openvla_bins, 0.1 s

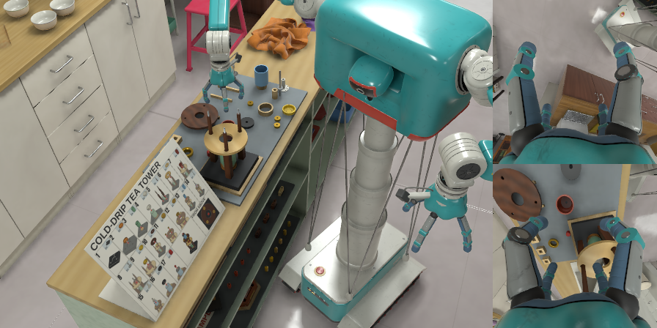R -73 -217 1693, 5 69 72, 14 71 -69, 98, tips 0 -57 124, 54 0 124, 0 55 124, -54 0 123. L 400 133 1086, 5 68 73, -69 -51 52, 126, tips 0 73 123, 73 0 123, 0 -73 123, -73 0 123. Base. Camera 2118, -5 -68 -73

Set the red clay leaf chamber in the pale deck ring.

129 133 146 127 128 126 170 128 129 128 125 128 128 128 125 128 131 128 128 128 128 128 128 128 128 255 128 128 128 128 128 128 128 128 128 128 128 128 128 128 128
